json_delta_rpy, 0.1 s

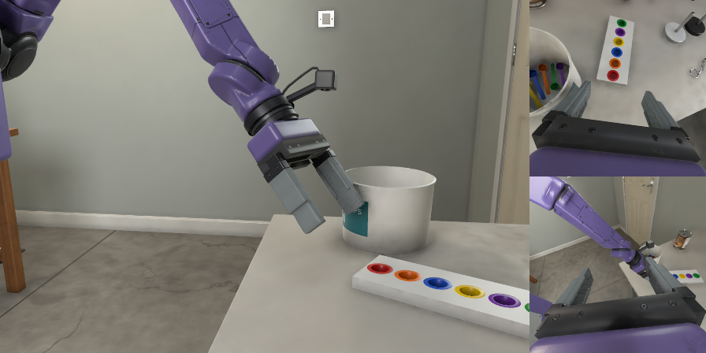R 376 -15 343, 40 84 -38, 91 -42 2, 94. L 579 75 78, 55 -39 -74, -53 -85 5, 91. Camera 543 -497 262, -8 97 -24, 100 8 -1

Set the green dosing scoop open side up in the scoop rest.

{"left": {"position": {"x": 5.0, "y": -3.5, "z": -3.2}, "rotation": {"roll": 0.1, "pitch": -0.5, "yaw": 0.1}}}
